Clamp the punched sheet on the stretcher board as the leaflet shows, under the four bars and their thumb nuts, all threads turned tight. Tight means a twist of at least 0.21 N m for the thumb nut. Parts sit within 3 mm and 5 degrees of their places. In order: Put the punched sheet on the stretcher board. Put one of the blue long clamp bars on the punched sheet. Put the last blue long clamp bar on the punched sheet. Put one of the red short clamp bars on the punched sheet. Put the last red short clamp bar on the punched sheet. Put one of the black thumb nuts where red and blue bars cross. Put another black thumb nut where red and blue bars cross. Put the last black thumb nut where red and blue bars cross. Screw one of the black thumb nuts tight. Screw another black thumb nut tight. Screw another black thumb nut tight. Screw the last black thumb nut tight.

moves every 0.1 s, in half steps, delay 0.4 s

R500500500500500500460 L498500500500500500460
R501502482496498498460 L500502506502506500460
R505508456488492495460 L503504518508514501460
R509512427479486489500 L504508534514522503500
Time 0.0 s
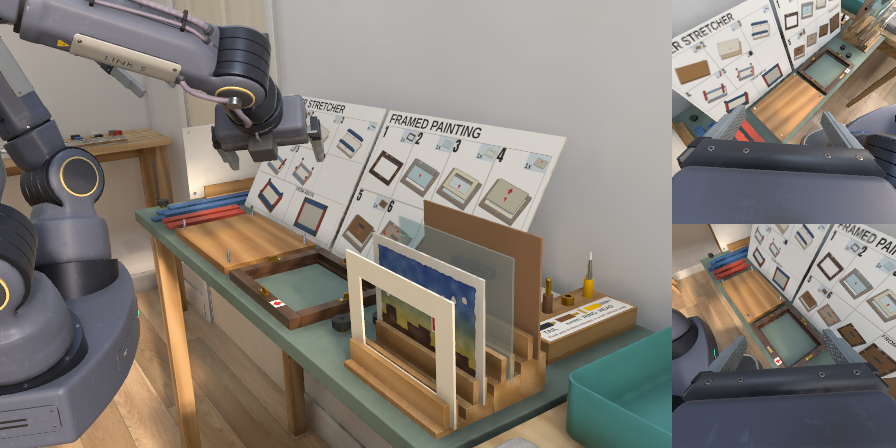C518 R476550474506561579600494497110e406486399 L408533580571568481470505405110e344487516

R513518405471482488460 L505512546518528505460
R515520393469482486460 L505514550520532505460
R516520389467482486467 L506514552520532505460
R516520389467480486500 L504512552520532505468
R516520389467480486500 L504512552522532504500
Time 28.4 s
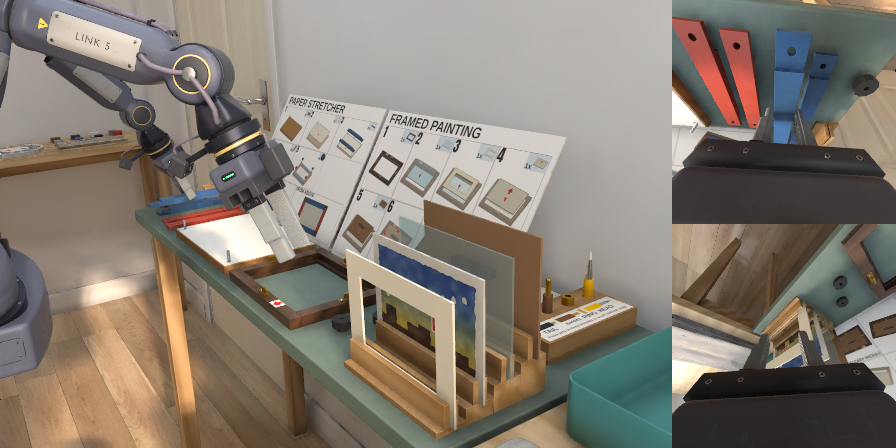C518 R484570432541591489526500596042e387489445 L405602628536591522447500585028e336494585

L466454500507510491500
L469436490509520489500
L484438477509532491500
L510450465506538496500
L529466458504540498500
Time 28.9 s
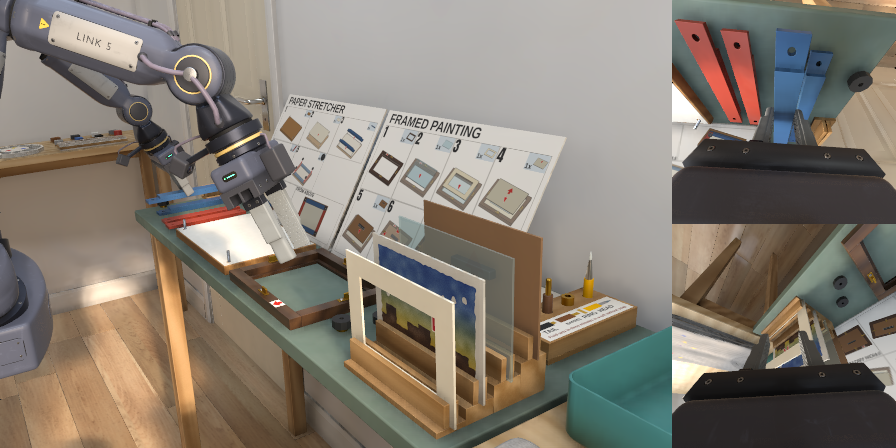C518 R484570432541591489526500596042e387489445 L402597628539589523450499587028e329491585

L543480455502540500500
L549488453502540500500
L553492452500540500500
L555498452500540502500
L557502452500540502500
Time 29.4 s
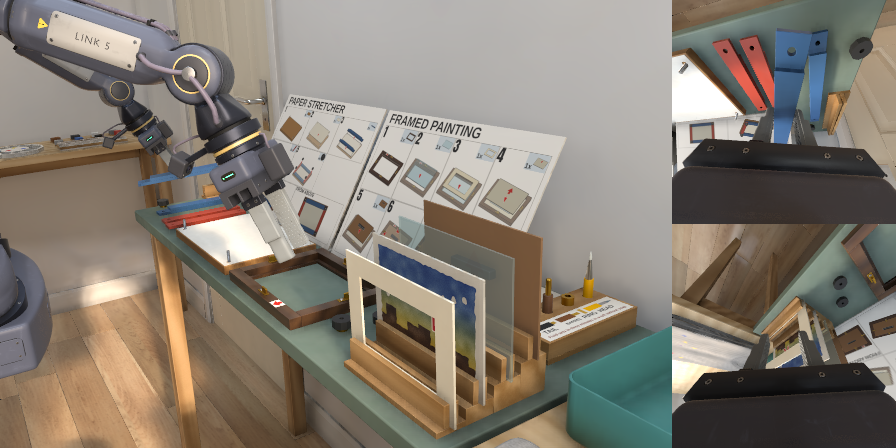C518 R484570432541591489526500596042e387489445 L405586620549586513480496598028e318489586

L559506452500540502500
L559508452498540502500
L559510454498540504500
L555512456500540504500
L555514456500540502500
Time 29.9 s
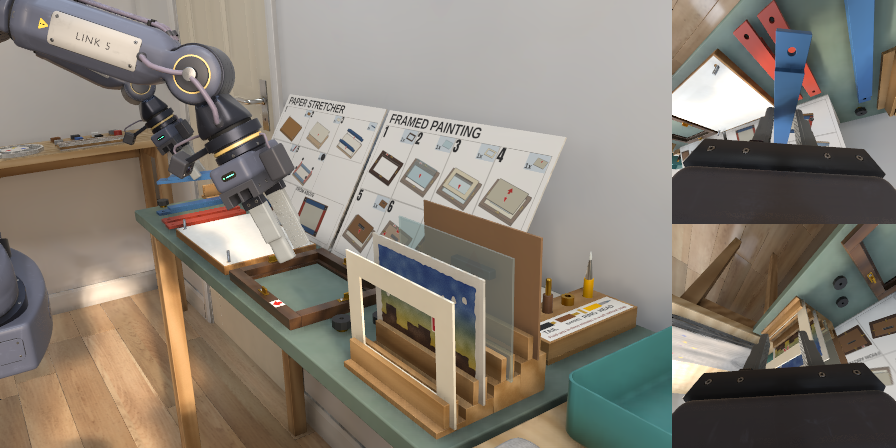C518 R484570432541591489526500596042e387489445 L420586607549587496516495599028e327494591

L553516458500538502500
L551518460500540504500
L550518462500540504500
L546520465498540502500
L544522467498540502500
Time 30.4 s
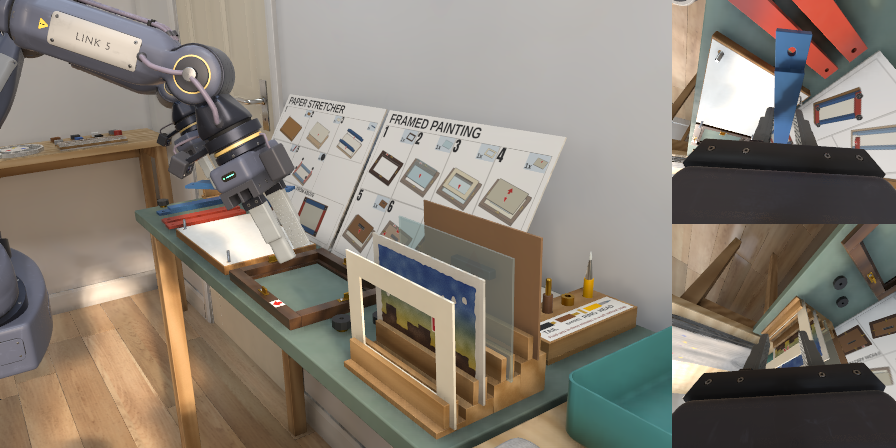C518 R484570432541591489526500596042e387489445 L435590595540589479551497586028e341503597

L538524471500536502500
L530522474500532500500
L521516483500524500500
L509508491500514500500
hold
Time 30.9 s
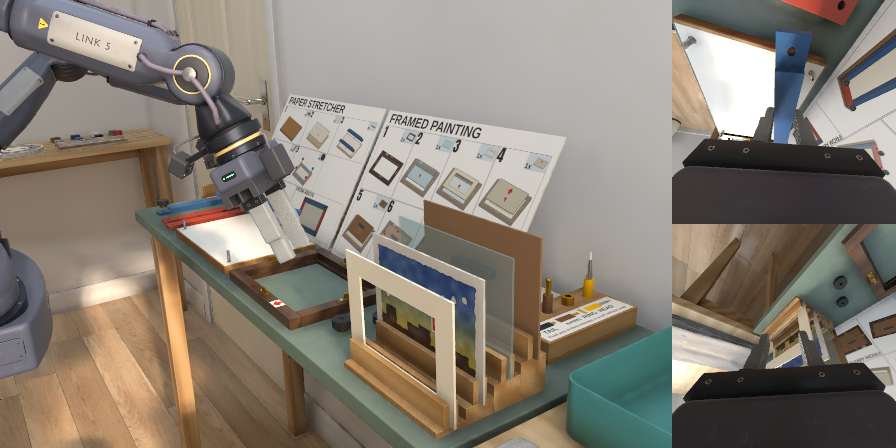C518 R484570432541591489526500596042e387489445 L447596586527590467578500562028e358517598

L498498500
L498498500500500500500
L498498500
hold
hold
hold
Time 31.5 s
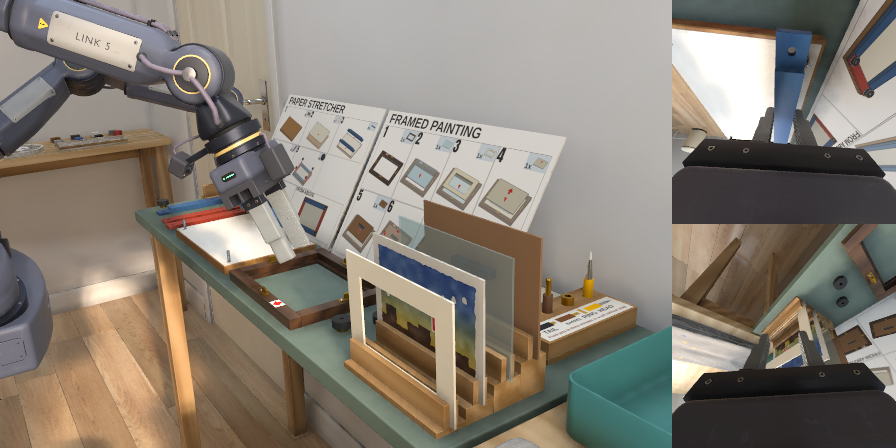C518 R484570432541591489526500596042e387489445 L450598584523590464585500553028e362522597

hold
L498496502
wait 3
L500498500
L504500498
L508500497
L508500497
L508500499500502500500
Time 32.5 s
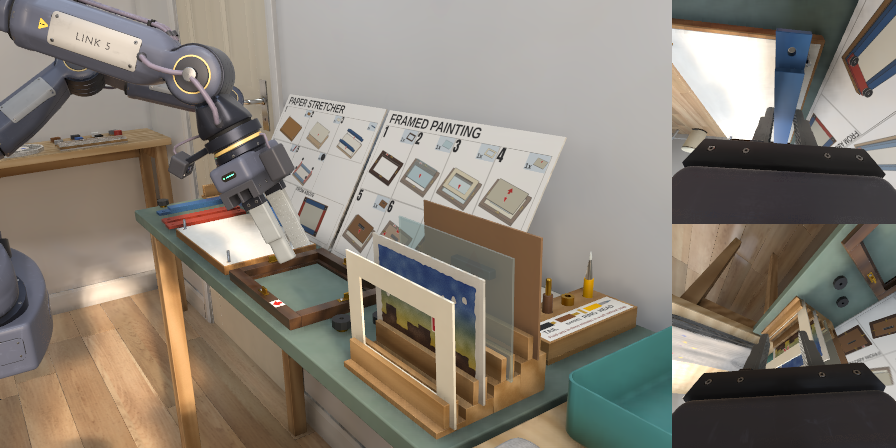C518 R484570432541591489526500596042e387489445 L451598584523590464585500553028e363522597

L508500499
L510502497
L510502497
L510500499
L508500499500500498500
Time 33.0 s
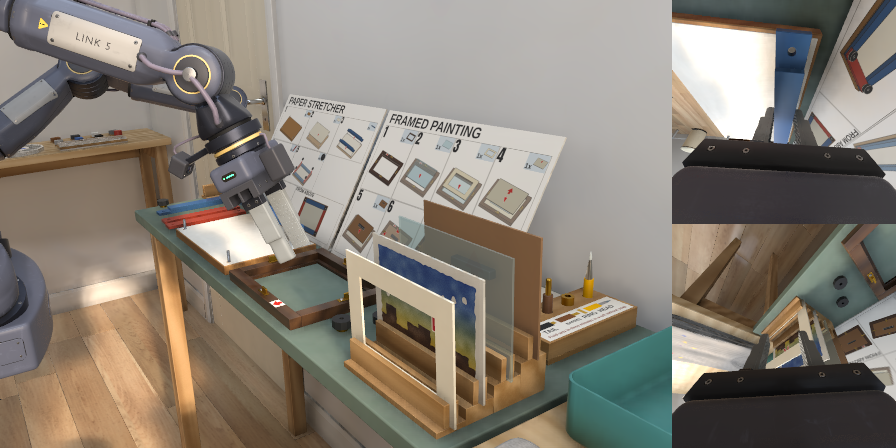C518 R484570432541591489526500596042e387489445 L453598584522591464585500552028e365524596

L508502497
L506502498
L504504500
L500508500
L498510500
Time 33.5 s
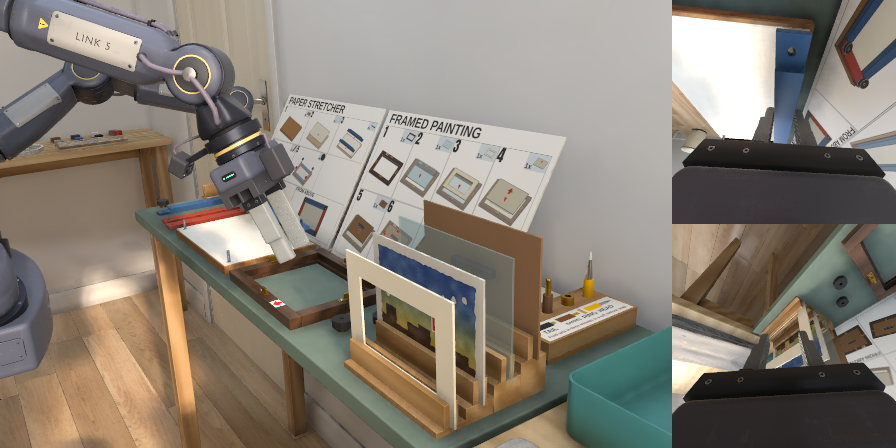C518 R484570432541591489526500596042e387489445 L456599583523590464585500552028e367527595

L498510500
L498510500
L498510500
L498510502
L498510502
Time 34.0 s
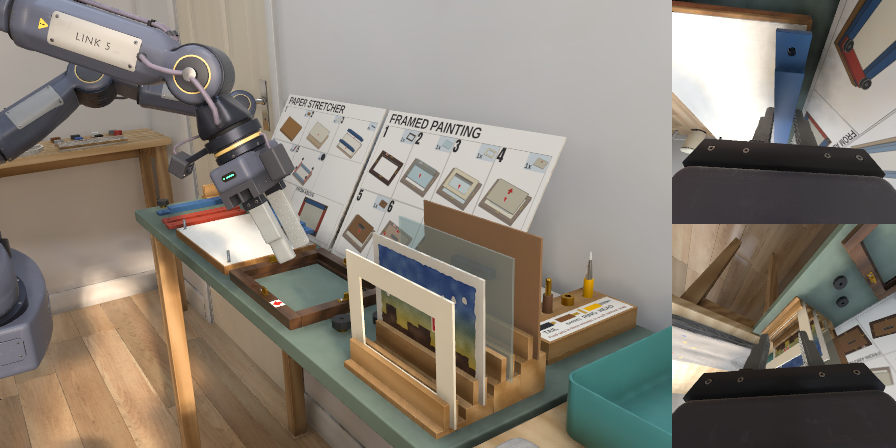C518 R484570432541591489526500596042e387489445 L457602583523590464585499552028e368528595

L498508500
L498506500
L498504500
L498504502
hold
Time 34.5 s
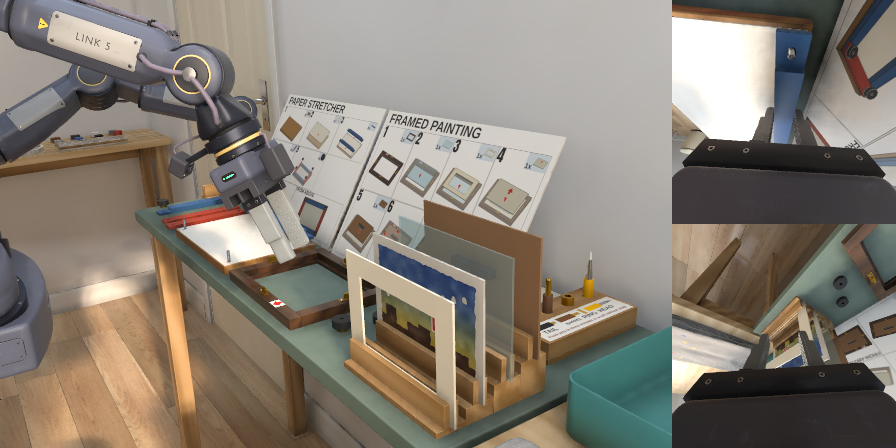C518 R484570432541591489526500596042e387489445 L457605583523590464585499552028e369530595

hold
hold
L498500500500500500510
hold
hold
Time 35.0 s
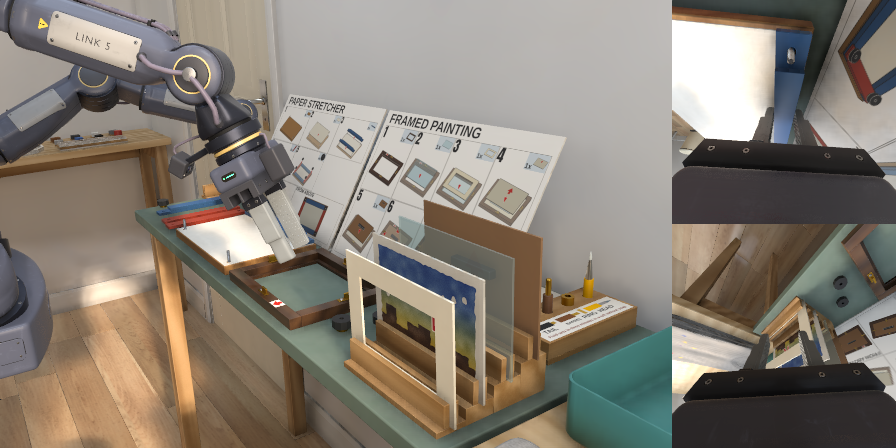C518 R484570432541591489526500596042e387489445 L457606583522591464585500552028e369530595

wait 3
L496488502
L494474504
L491458511500496500500
L483448517500488500503
L474452526500478500500
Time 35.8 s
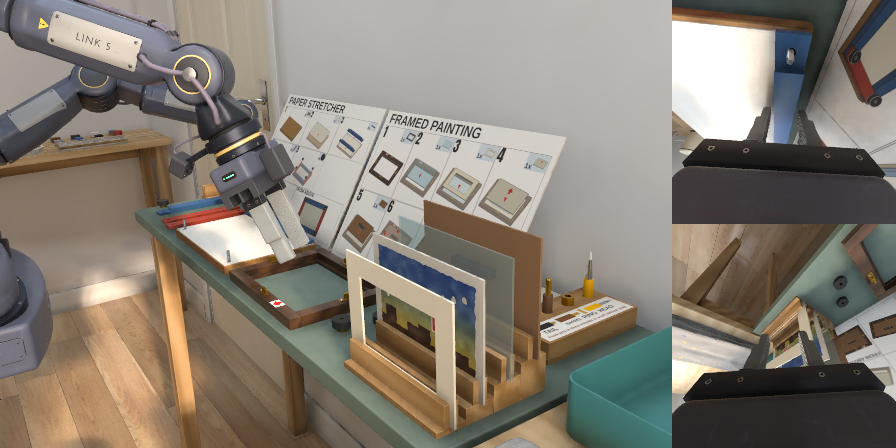C518 R484570432541591489526500596042e387489445 L457606583522591464585500552038e369530595

L466464534500468498500
L459476539500462498500
L453482543500460500500
L449484544498462500500
L447488548500462500500
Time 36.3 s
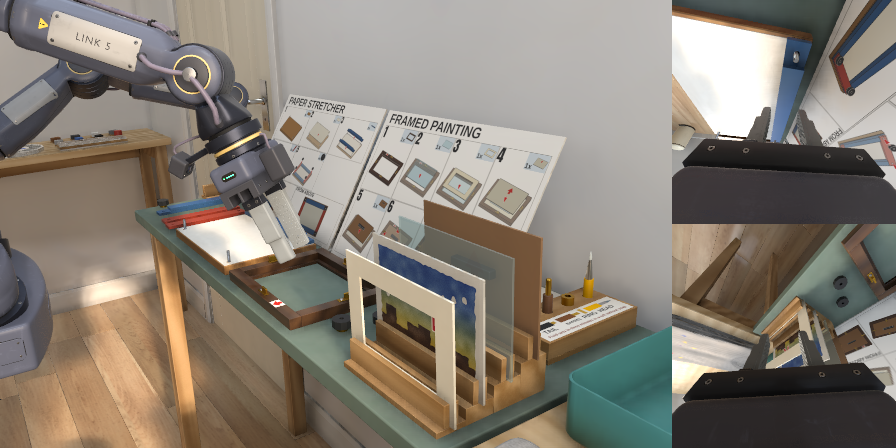C518 R484570432541591489526500596042e387489445 L453595588528590468577499564041e362521597

L443490550500462500500
L441494548500462500500
L437496552500460500500
L436498555500460500500
L436502555500460500500
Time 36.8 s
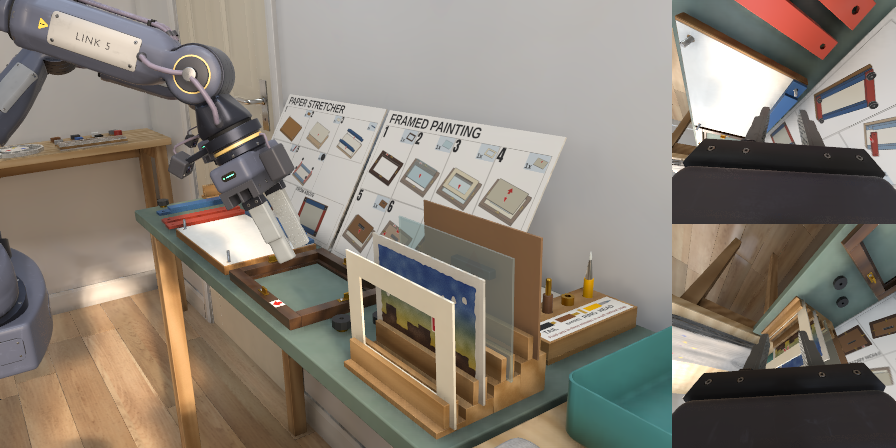C518 R484570432541591489526500596042e387489445 L440592600538590479550499587041e347508598

L437504552500462500500
L439506552500462500500
L439508552500462500500
L441512552500462500500
L443512552500462500500
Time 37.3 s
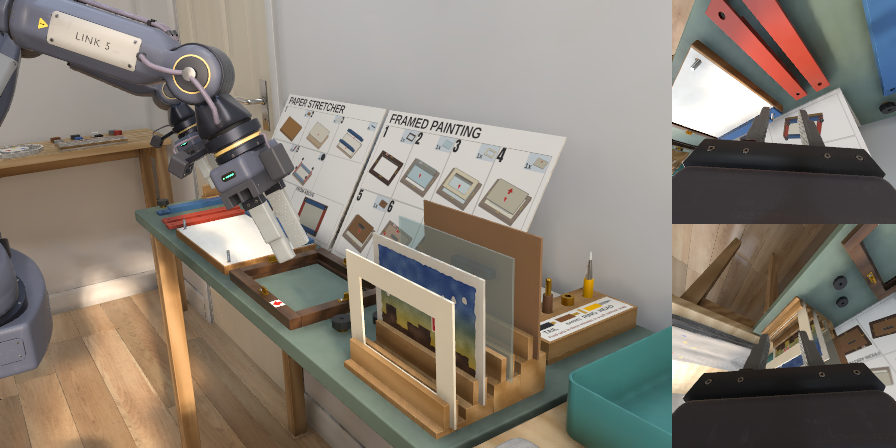C518 R484570432541591489526500596042e387489445 L424592614543590493516499599041e334500597

L449514550500460500500
L453518545500460500500
L459520543500462500500e509494485
L463520541500462500500
L468520536500464500500
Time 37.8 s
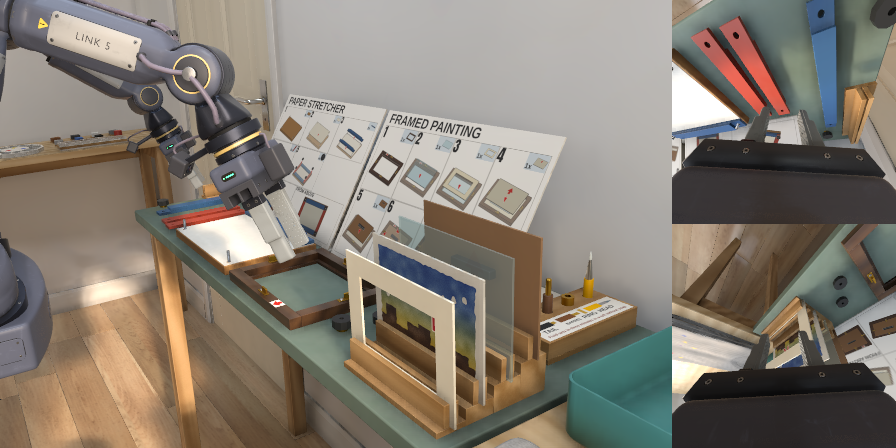C518 R484570432541591489526500596042e387489445 L410595628543590508481500598041e328496595

L476518528500470500500
L485512519500480500500
hold
hold
hold
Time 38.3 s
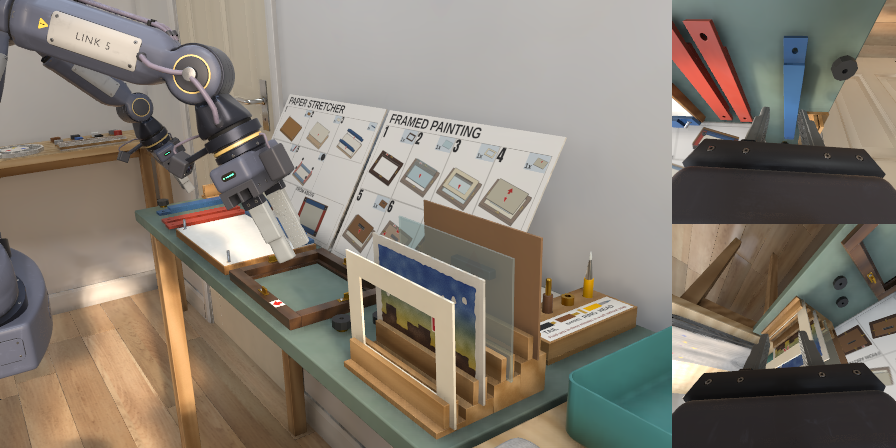C518 R484570432541591489526500596042e387489445 L401601638538590521451501587041e331495592

L502508502
L508520505
L511528507
L511528507502502500500
L511524507
L508522505
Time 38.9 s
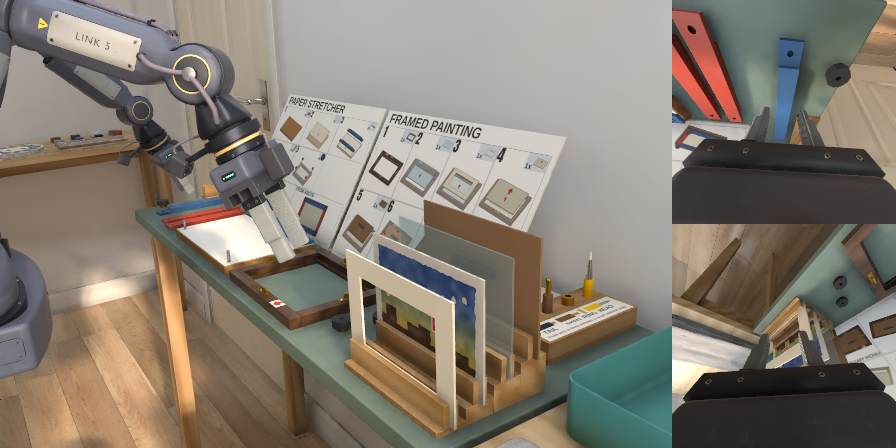C518 R484570432541591489526500596042e387489445 L401603639537590523447500585041e334497592

L506520506
L504516504
L502508502
hold
hold
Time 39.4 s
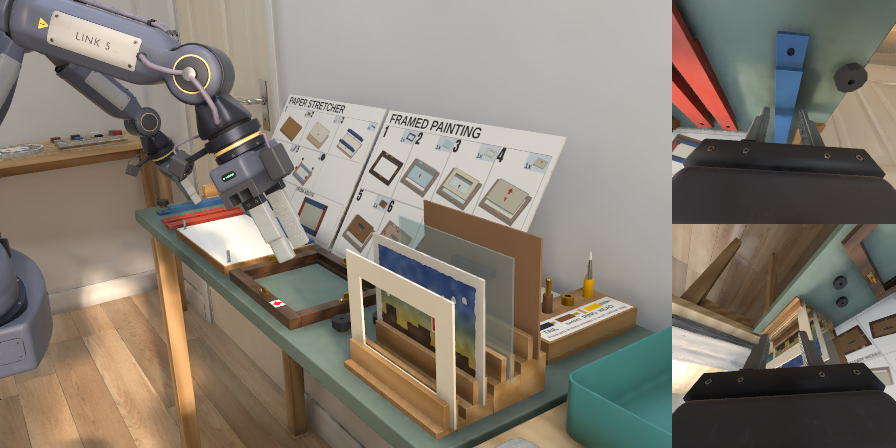C518 R484570432541591489526500596042e387489445 L404610641537590523448500586041e339501595

L498498500500500500460
hold
hold
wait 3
L498496500
L498488500
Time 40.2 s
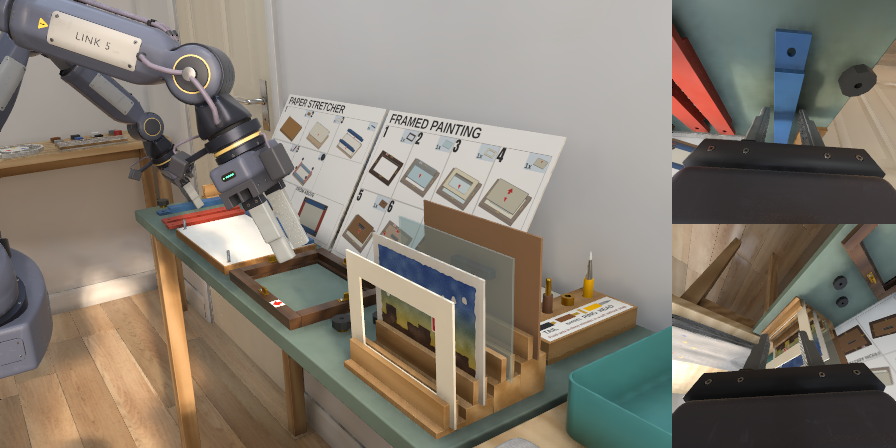C518 R484570432541591489526500596042e387489445 L405611641537590523448500586033e340502596

L498476500
L500464498
L500460500
L498460500
L496470500
